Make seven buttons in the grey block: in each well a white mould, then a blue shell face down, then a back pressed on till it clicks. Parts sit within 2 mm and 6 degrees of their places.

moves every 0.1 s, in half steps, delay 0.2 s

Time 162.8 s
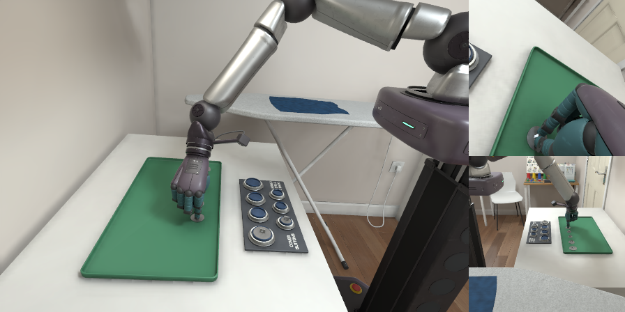C526 R484602377500600500485500401000t515536624i517550625m507544572r490540563l479539557e534482432

R508462501500504502500i500497498m500500497r500500497
R521452503500510500500i500497498m500500497r500500497l500500498
R545446505500518500500
R572446512500528500500t502510497m500500497r499501497l500500498
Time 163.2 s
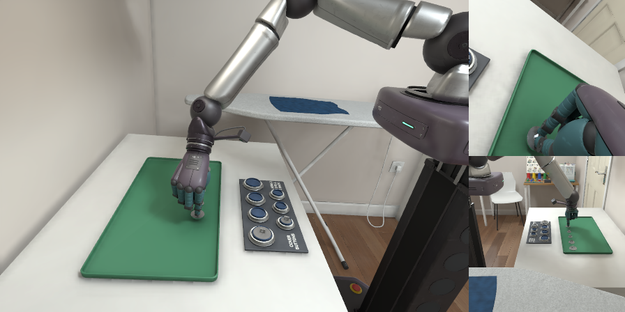C526 R485598377500600500484500401000t515536624i517550625m507544568r491540560l479540554e535480432

R595450514500532500500
R612456516500536500500m500500497l500501499
R615466515500536500500
R618476517500536500500
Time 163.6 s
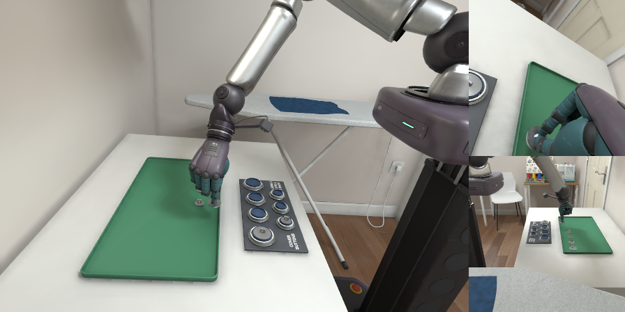C526 R496590379500600500469500405000t515536625i517550625m507544565r490541557l479540552e542469438

R609488514500534500500m500501499r500502499l500501499
R595500512500528500500
R572508510500520500500
R545514505500512500500
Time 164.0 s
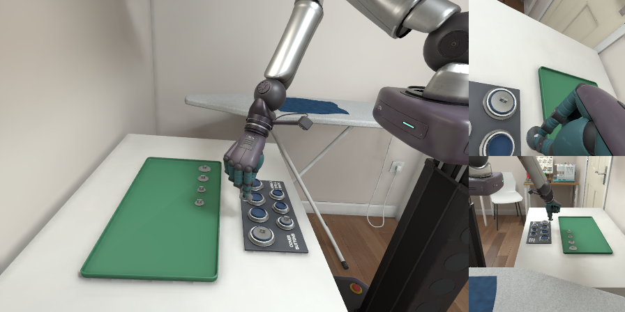C526 R514587381500600500451500413000t515536625i517550625m507544563r490542556l478541551e554464449

R525514502
hold
hold
hold
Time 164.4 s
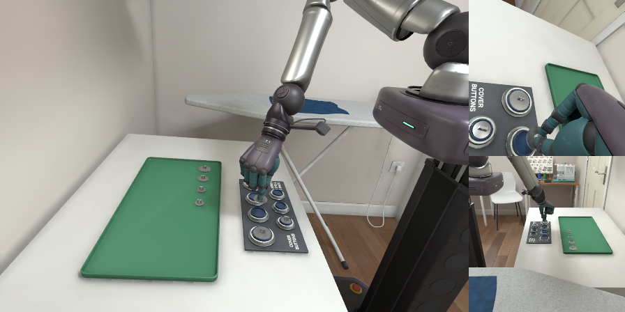C526 R522589382500600500445500417000t515536625i517550625m507545563r490542556l478542551e560468455

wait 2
R500522500
R500544500
R500552500
R500546500
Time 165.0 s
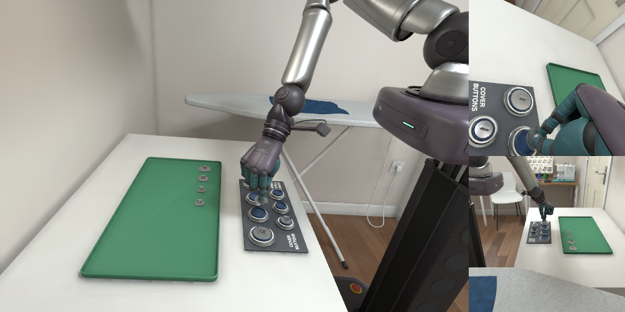C526 R522590382500600500445500417000t515536625i517550625m507545563r490542556l478542551e559469456

R502532500
R502526500
R502522500
R502524500
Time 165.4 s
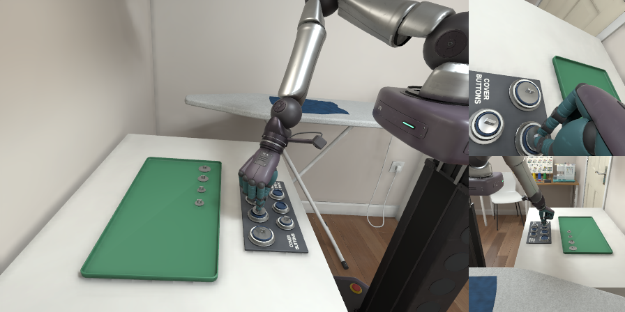C526 R522597382500600500445500417000t515536625i517550625m507545563r490542556l478542551e557477458

R502524500
Rt501509497i501495497
hold
hold
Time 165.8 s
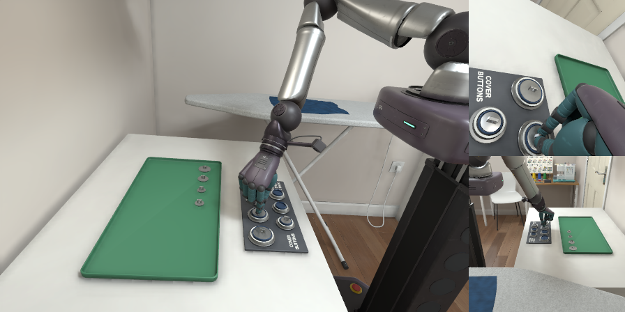C526 R522599382500600500445500417000t515536624i517550625m507545563r490542556l478542551e557479458

R500522502498500500500
hold
hold
hold
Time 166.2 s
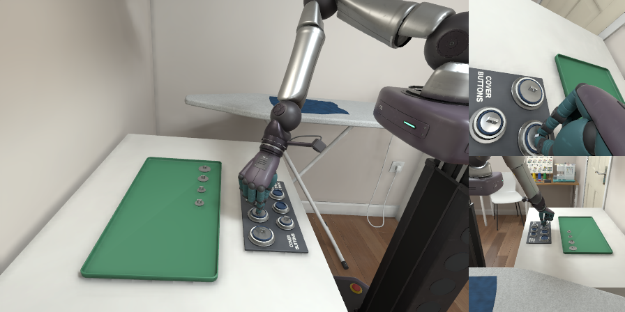C526 R522599382500600501445501416000t515536624i517550625m507545563r490542556l478542551e556478457

R502516502t500505499i500497499
R502508502t500501500i500501500
R500502500t500498500i500502501
R500494500t500495500i499504501
R502482500t500489500i498513501m500499503r500499502l500499501
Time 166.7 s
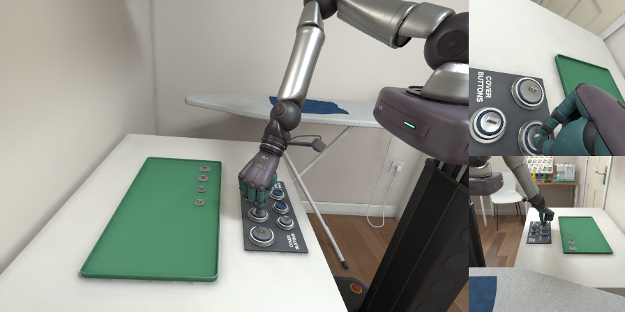C526 R522599382500600500445500416000t515536624i517550625m507545563r490542556l478542551e556478457

R502468502t500487500i497520500m500499507r500497503l501497503
R496458501500496500500t500493501i498514499m500499509r500498506l500499504
R482456505500490500500t500501500i499506499r500499504l500499503
R457460510500482500500t500506500i500499500m500500505r500500503l500501504
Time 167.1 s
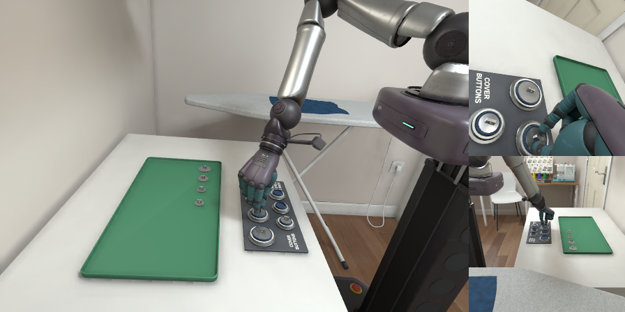C526 R522597382500600500445500416010t515526624i515560626m507544566r490541558l478541552e558477458

R430462518500474500500i500497500r500500502l501499504e475446453
R403470529500468500500r500500502l501499504e461458443
R383480531500462500500r500500502e448480439
R373494533500460500500r500500502e441510442
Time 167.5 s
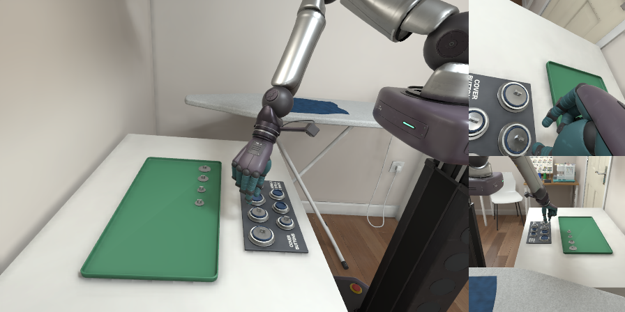C526 R516590384500600500452500412011t515528624i515566626m507543573r490540562l478540557e556468453

R376508535500460500500r500500502e438536449
R393520530500466500500
R417528524500472500500
R446530516500482502500
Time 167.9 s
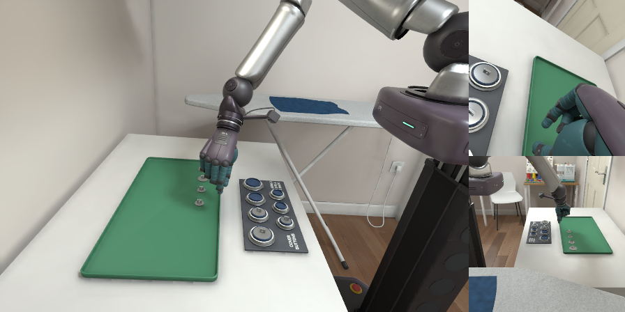C526 R496589389500600500472500404010t515529624i515564625m507544574r490540565l479539559e547467444

R471526508500490502500
R488516504
R496508501
hold
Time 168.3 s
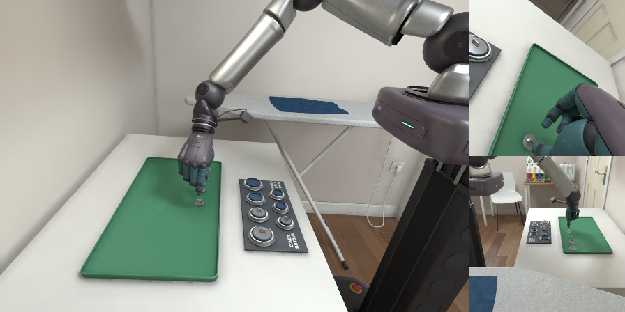C526 R485593393500600500485500401010t515529624i515564625m507544574r490540565l479539559e541476440

hold
hold
R500518500t500504500i501495500
R500536500
R500544500t500504500i501495500
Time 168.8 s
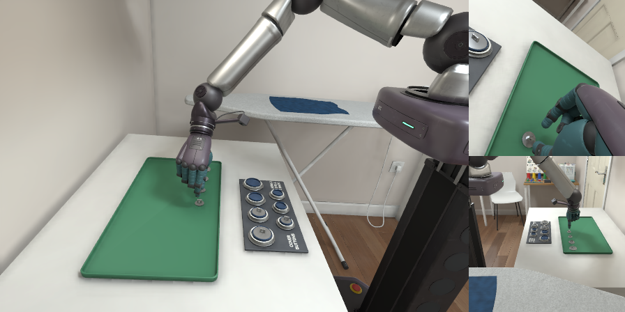C526 R484594393500600500485500401010t515529624i515564625m507544574r490540565l479539559e540477440

R502540498t500504500i500495500
Ri500495500
R502512500t500503500i501495500
Rt500504500i501494500
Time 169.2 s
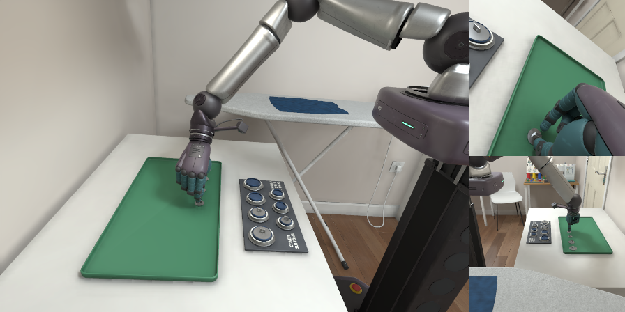C526 R484600393500600500485500401002t515534624i516559626m507544574r490540565l479539559e539482440

hold
Rt500504500
Rt500502499i500495498
Rt500507498i501491497m500500498r500501498l500501498
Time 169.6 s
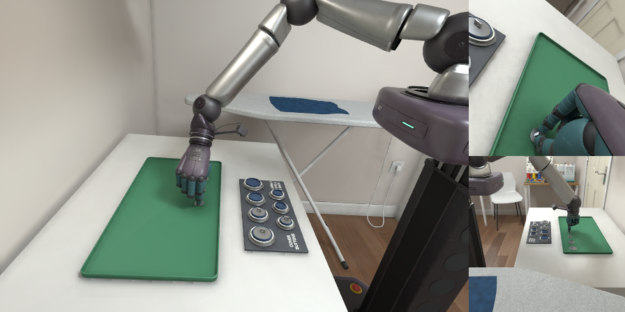C526 R484602393500600500485500401000t515537624i517554626m507544574r490540565l479539559e539483440

Rt501508497i502490496m500500497r500500497l501500497
Rt501509497m500500497
Rt501509497m500500497r500500497l501501497
R502492500i501491497m500500497r500500497l501500498
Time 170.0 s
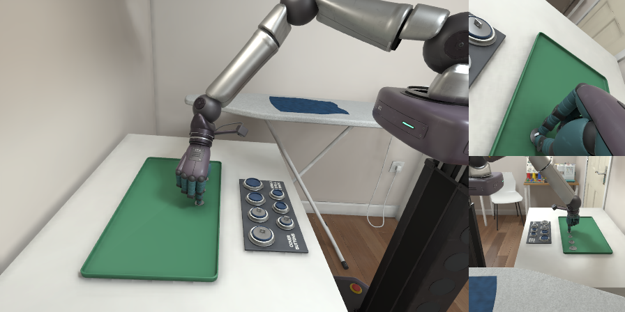C526 R484602393500600500485500401000t515537624i517552626m507544572r490540564l479539558e539483440

R502478500m500500497l500500498
R510464499500504500500m500500497r500500497l500500498
R528452498500508500500
R555448500500516500500m500500497r500501497l500501498
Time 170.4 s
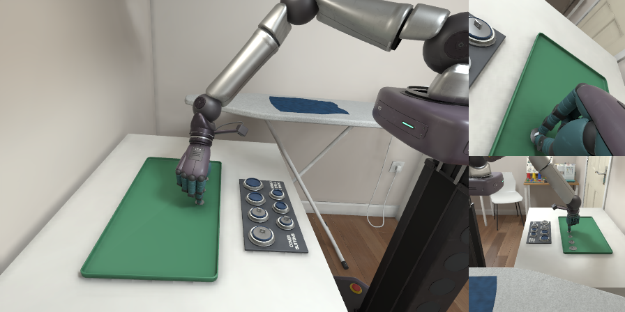C526 R484601393500600500485500401000t515538624i517552626m507544568r490540561l479539555e539483440

R587448499500522500500
R611454498500526500500m500500497l500501498
R625460498500528500500
R631468497500530500500m500501498r499501499l500501499
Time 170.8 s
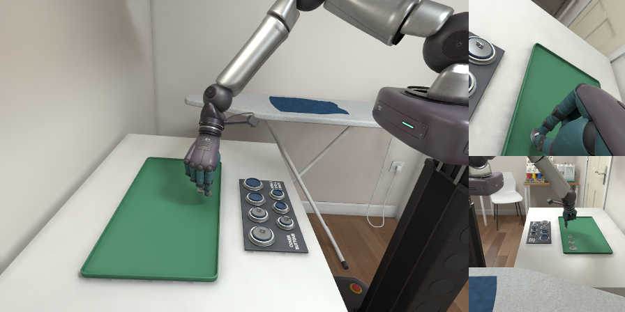C526 R491593392500600500478500402000t515538624i516552626m507544565r490541558l479540553e544473443

R633474498500530498500
R633480498500530498500
R633486496500528498500r500502499
R621494496500526500500
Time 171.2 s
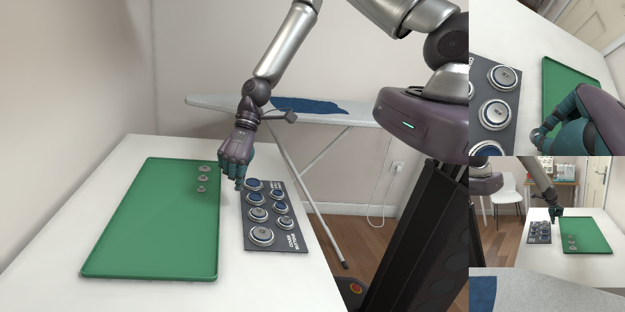C526 R511588392500600500462500407000t515538624i516552626m507545563r490541556l478541551e557464452

R605504497500522500500
R579510498500516500500
R550514499500510500500
R528514498
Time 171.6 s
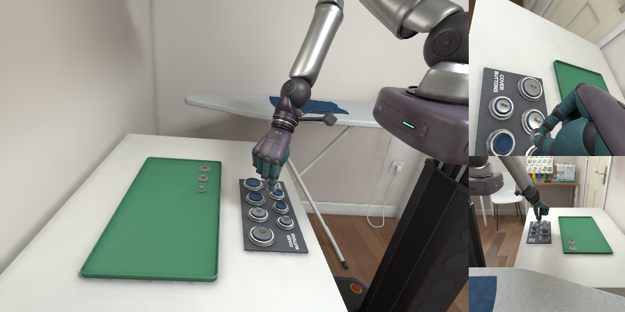C526 R531587392500600500448500414000t515538624i516552626m507545563r490543556l478541551e571465462

hold
hold
hold
hold
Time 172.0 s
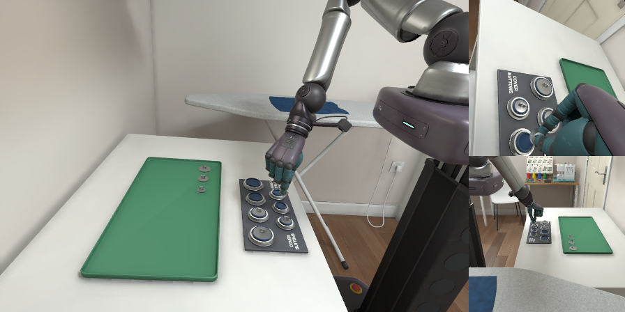C526 R538589391500600500445500417000t515538624i516552626m507545563r490543556l478541551e576469466

R502524500
R502546502
R502554500
R500544500
R500532500
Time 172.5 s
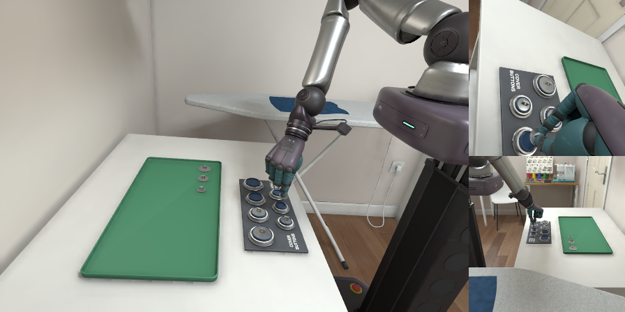C526 R538593391500600500445500417000t515538624i516552626m507545563r490543556l478541551e574475467

R502524500
R502522500
R502522500
R502522500
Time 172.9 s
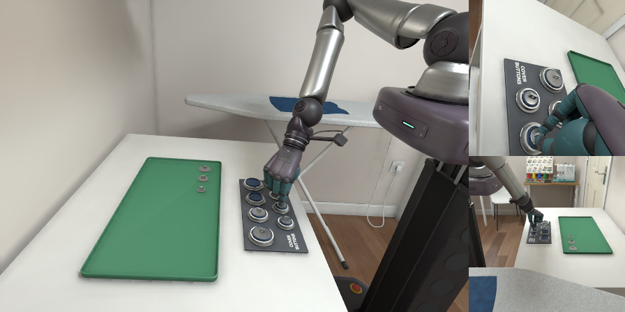C526 R538598391500600500445500417000t515538624i516552626m507545563r490543556l478541551e574479468

hold
hold
hold
R500520502
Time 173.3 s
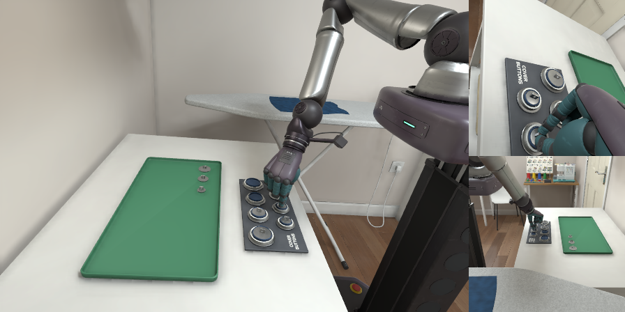C526 R538599391500600500445500417000t515537624i517551626m507545563r490543556l478541551e573480468

Rt501508498
R500516502t500503499i500496499
R500510502t500499500i500501500
R500504502t500497500i500503500
R500498502t500495500i499506500
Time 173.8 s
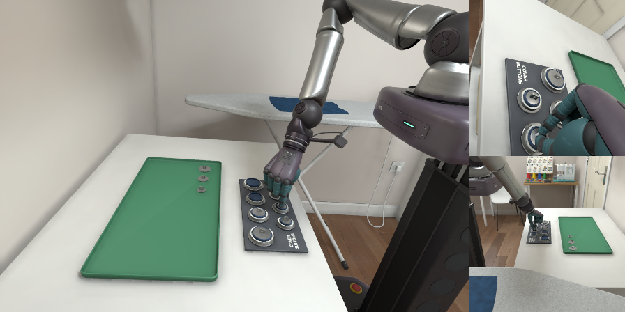C526 R538599391500600500445500416000t515537624i517551626m507545563r490543556l478541551e573480468

R500486502t500490500i498516499m500499504r500499502l500499502
R502474502t500489500i498518498m500499506r500498506l500499503
R496462503500498500500t500490501i498519497m500500507r500499504l501497504
R487460508500494500500t500500501i499506500r500497504l501499505
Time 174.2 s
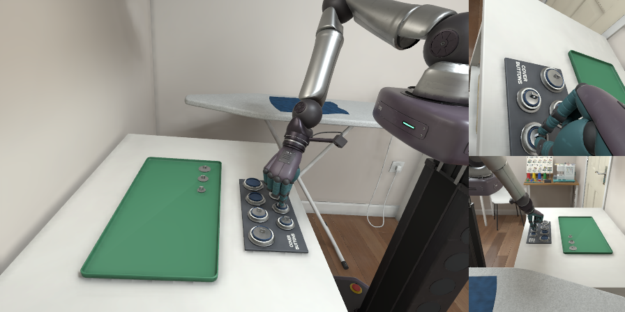C526 R538598391500600500445500417005t515531624i516557626m507544565r490542557l478541552e574478468

R466462519500488500500i500498501m499501504r500498504l500500503
R444464533500484500500t500505500l500500503
R418470549500478500500e468442458
R400474559500474500500m500500502r500500502l500500502e457454454
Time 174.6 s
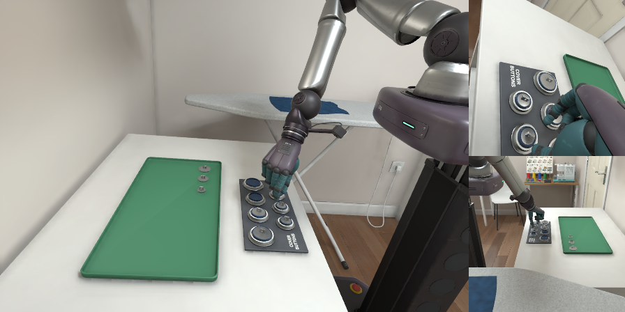C526 R536593393500600500447500415015t515527625i515569625m507544570r490540562l479539557e573472466

R386482565500472500500i500498501e447474455
R381488568500472500500r500501501l501500501e444496462
R381494570500470500500i500499500m500499501r500501501e443516468
R381500570500470500500e441534472
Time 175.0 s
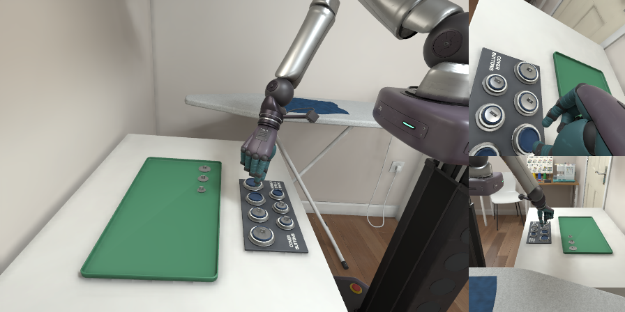C526 R518588403500600500461500408010t515530625i515565626m506544573r490539565l478539559e565464457

R383506570500470500500e437550473
R385514568500470502500m500500501
R398520562500474502500
R417526551500478502500
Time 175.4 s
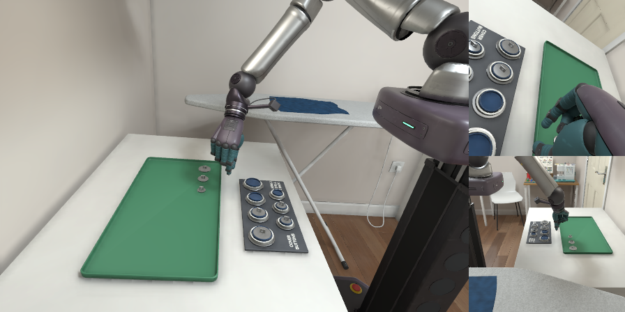C526 R501588413500600500475500403009t515530624i515564625m506543574r490540566l479539559e558468454

R442526535502486500500
R465524521502492500500
R483516511
hold
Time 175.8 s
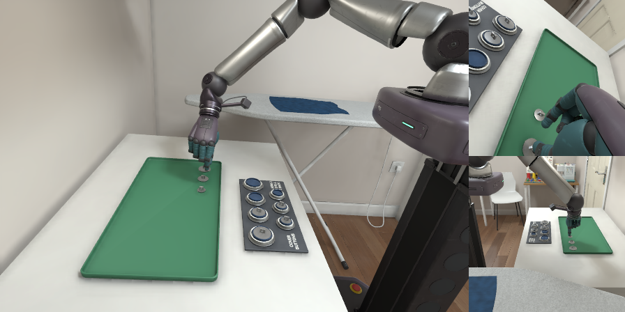C526 R486592422500600499488499401009t515530624i515564625m506544575r490540566l479539559e549479451

hold
R500500500
hold
hold
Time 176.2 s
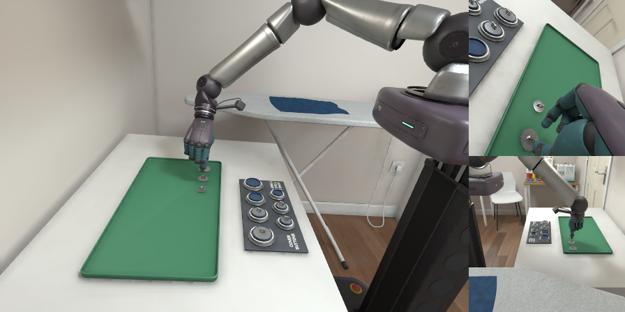C526 R484594424500600500489500401009t515530624i515564625m506544575r490540566l479539559e547483450

R500520498t500505500i500496500
R499536496
R499544496t500505500i500496500
R500538498t500505500i500496500
R502524500t500505500i500496500
